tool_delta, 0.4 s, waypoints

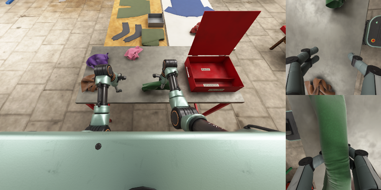R 140 711 437, -8 100 1, 7 0 100, 0, tips 0 -6 142, 12 10 145, -12 7 144. L -162 653 413, 17 95 26, 2 26 -97, 70, tips 0 44 146, 12 -43 147, -12 -42 147. Base. Head 0 63. Camera 1637, 0 89 45, 100 0 0

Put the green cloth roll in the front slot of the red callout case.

R499501486501504498500t500515492i500483492m500485493 L500500500500500500501t500500500i500500500m500500500 B500500500 E500500
